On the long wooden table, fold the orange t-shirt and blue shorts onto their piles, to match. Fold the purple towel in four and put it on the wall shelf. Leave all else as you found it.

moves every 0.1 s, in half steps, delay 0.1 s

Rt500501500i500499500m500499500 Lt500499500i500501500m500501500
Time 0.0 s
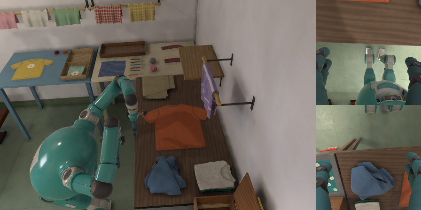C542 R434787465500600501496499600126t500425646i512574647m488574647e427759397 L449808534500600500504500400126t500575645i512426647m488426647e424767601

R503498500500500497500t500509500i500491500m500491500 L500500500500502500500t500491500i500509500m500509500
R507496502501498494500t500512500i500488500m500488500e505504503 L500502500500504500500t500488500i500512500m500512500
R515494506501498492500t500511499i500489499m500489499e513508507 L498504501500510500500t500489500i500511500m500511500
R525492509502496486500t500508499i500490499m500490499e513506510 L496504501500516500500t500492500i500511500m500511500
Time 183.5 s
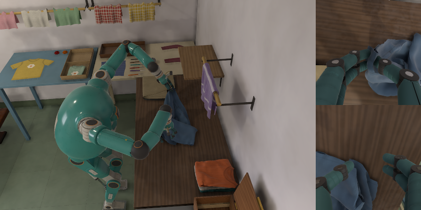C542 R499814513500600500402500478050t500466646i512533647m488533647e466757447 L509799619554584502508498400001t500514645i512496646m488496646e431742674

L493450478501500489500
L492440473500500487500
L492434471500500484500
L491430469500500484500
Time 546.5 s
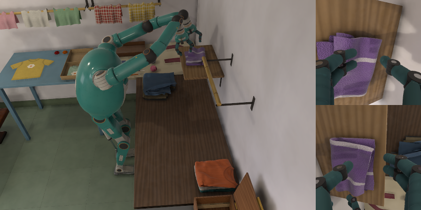C542 R535741645524597501403524497052t500465645i512534647m488534647e476717596 L559744685544590503590456506040t500529646i512472647m488472646e470721708

L529508505500500490500
L528510506501500492500
L523512507501500492500
L518514504501500492500
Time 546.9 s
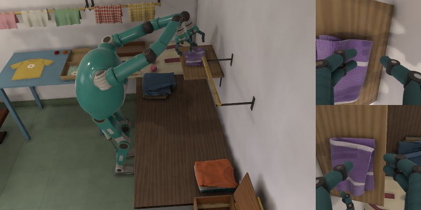C542 R536741645524597501403524497052t500465645i512534646m488534647e476717596 L565746686549587503587450506040t500529646i512472647m488472646e471723706

L514518502
L508522501500500497500
L506526501
L500526500498500501500
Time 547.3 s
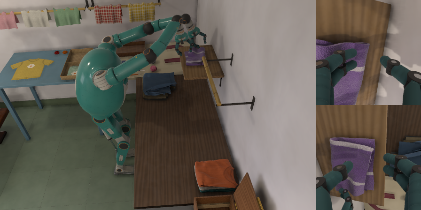C542 R535741645524597501403524497052t500465645i512534646m488534647e476717596 L568750686552585504585447506040t500529646i512472647m488472646e472726708

L494522499499500506500
L485516497499500508500
L478512494499500508500
L476510496499500508500
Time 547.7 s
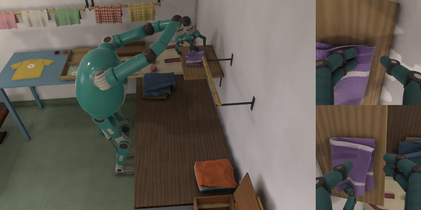C542 R536741645524597501403524497052t500465645i512534646m488534647e476717596 L566754686549587503587450506040t500529646i512472647m488472646e472727709

L481508495500500510500
L484504495499500508500m500499500
L486502495499500506500
L492502499501500504500i500499500
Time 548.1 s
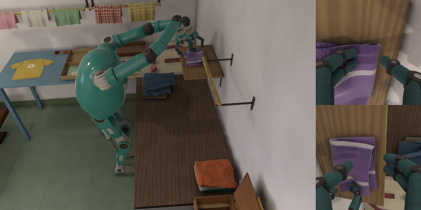C542 R536741645524597501403524497052t500465645i512534646m488534647e476717596 L561755684544590503590456506039t500529646i512473647m488473646e472727711

L494502499
Lm500498501
hold
L501500502498500501500
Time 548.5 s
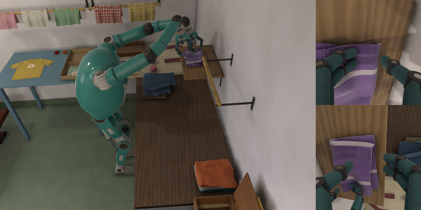C542 R535741645524597501403524497052t500465645i512534646m488534647e476717596 L560756684542590503590457506040t500529646i512472647m488473646e472727711

L500500500
hold
Lm500498500
L500498500
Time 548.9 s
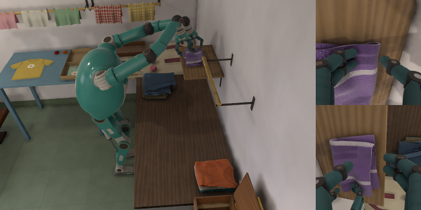C542 R535741645524597501403524497052t500465645i512534647m488534647e476717596 L560756684542591503591458506040t500529646i512472647m488473647e472727711

L501492502
L501486502
L500480500
L500476500m500501500
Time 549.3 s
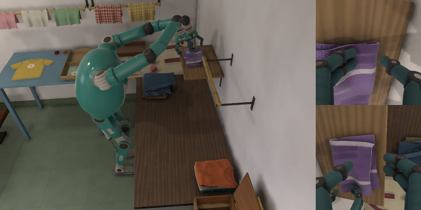C542 R535741645524597501403524497052t500465645i512534646m488534647e476717596 L561754685542591503591458506041t500529646i512472647m488471647e471726710

L496474501501500502500m500501500
L491474502
L485472504500500503500
L481478505499500506500
